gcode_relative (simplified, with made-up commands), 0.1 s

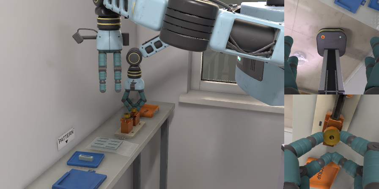R 389 -563 83, 0 0 -100, 99 -14 0, 17, tips 18 -17 129, 19 17 130, -19 5 126, -19 -4 126. L 485 1 359, 0 0 -100, 0 -100 0, 112, tips 19 66 131, 19 -66 131, -19 -66 131, -19 66 131. Base. Camera 478 938 618, -8 -95 -30, -100 8 1

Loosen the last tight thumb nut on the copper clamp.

T1 G91 G1 X3.8 Y2.0 Z0.5 A-0.2 B-0.1 C13.0 S2.7
